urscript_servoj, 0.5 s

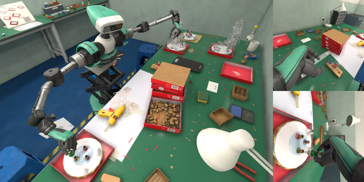R joints 105 93 -82 50 128 -59 -106, 484 -770 123, 42 -45 -79, 76 65 4, 5, tips 15 33 124, 15 61 125, 6 45 63, -10 43 56, -22 42 51. L joints 101 74 -55 68 127 -92 -4, 539 400 260, -24 -62 -74, -93 37 -1, 16, tips 15 -25 124, 15 -68 126, 7 -43 74, -10 -40 66, -21 -39 60. Torso joints 117. Base. Camera 921 -846 809, -38 61 -70, 86 51 -2
servoj([1.8244, 1.6250, -1.4244, 0.8760, 2.2347, -1.0286, -1.8527]) # right
rq_move(241) # right
set_thumb([0.015, 0.033, 0.124]) # right
set_index([0.015, 0.061, 0.125]) # right
set_middle([0.006, 0.045, 0.063]) # right
set_ring([-0.010, 0.043, 0.056]) # right
set_little([-0.022, 0.042, 0.051]) # right
servoj([1.7588, 1.2882, -0.9607, 1.1925, 2.2171, -1.5997, -0.0623]) # left
rq_move(213) # left
set_thumb([0.015, -0.025, 0.124]) # left
set_index([0.015, -0.068, 0.126]) # left
set_middle([0.007, -0.043, 0.074]) # left
set_ring([-0.010, -0.040, 0.066]) # left
set_little([-0.021, -0.039, 0.060]) # left
set_torso([0.117])
set_base([0.000, 0.000, 0.0000])

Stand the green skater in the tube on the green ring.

servoj([1.7988, 1.6272, -1.4559, 0.8785, 2.2982, -0.9989, -1.8802]) # right
rq_move(255) # right
set_thumb([0.016, 0.045, 0.120]) # right
set_index([0.017, 0.048, 0.121]) # right
set_ring([-0.011, 0.044, 0.055]) # right
rq_move(212) # left
set_index([0.015, -0.068, 0.125]) # left
set_middle([0.006, -0.043, 0.074]) # left
set_base([0.000, 0.000, -0.0001])
